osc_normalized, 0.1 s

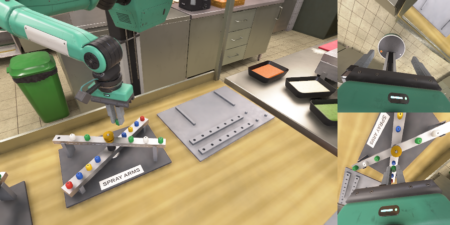R 445 -610 137, 1 0 -100, -95 -32 -1, 14. L 370 26 353, 1 0 -100, 0 -100 0, 110. Base. Camera 823 -899 549, -42 64 -65, 83 56 1

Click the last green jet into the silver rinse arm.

[-0.106, -0.107, 0.018, 0.001, -0.001, -0.005, 1.00, 0.000, 0.000, 0.000, 0.000, 0.000, 0.000, -1.00, 0.000, 0.000, 0.000]
